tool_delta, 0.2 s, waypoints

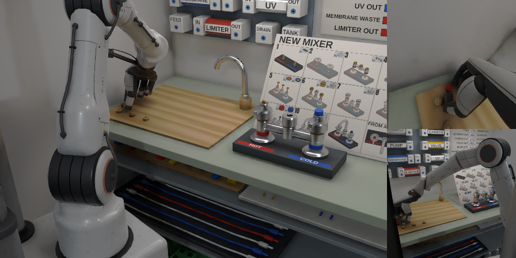R -255 577 1405, -31 95 -5, -12 1 99, 17, tips 24 39 155, 24 94 156, 9 62 105, -14 57 93, -30 55 84. Base. Camera 587, -2 43 90, 100 4 0

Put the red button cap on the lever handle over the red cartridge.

R499500502500500500500i500500500m500500500r500500500l500500500
